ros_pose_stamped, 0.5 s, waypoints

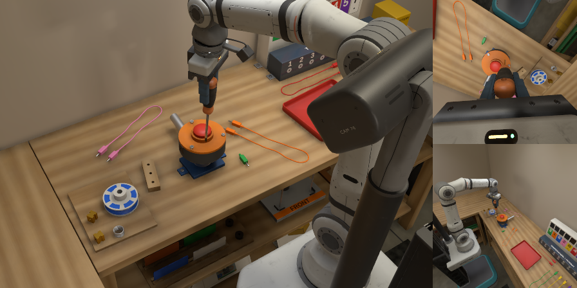R 457 91 1143, 1 0 -100, -55 84 -1, 31. Base. Camera -334 593 1920, 59 -39 -71, -53 -84 2
pose: {position: {x: 0.4573, y: 0.0914, z: 1.1431}, orientation: {x: -0.286, y: 0.958, z: -0.003, w: 0.004}}
gripper: {position: 0.0315}
base: {forward: 0.0000, left: 0.0000, turn_left: 0.000}

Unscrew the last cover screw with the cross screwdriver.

pose: {position: {x: 0.4598, y: 0.0660, z: 1.1433}, orientation: {x: 0.257, y: 0.966, z: 0.000, w: 0.003}}
gripper: {position: 0.0219}
base: {forward: 0.0001, left: -0.0001, turn_left: 0.000}
